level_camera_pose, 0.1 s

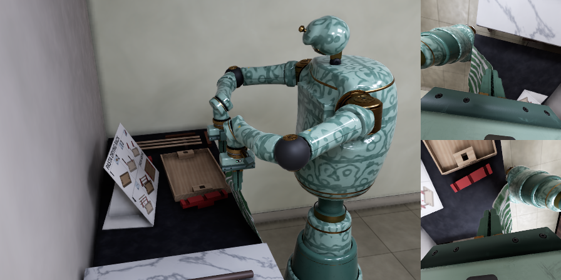R 27 725 1472, 2 100 1, 98 -2 17, 3. L 68 725 1222, 1 100 -1, -99 1 -16, 3. Base. Camera 1002, -1 41 91, 100 3 0
R507681618502600501598498517003 L517681555501600499401501484003 B500500500

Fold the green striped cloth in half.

R496685616495600499598505517005 L506685554494600498402493484000
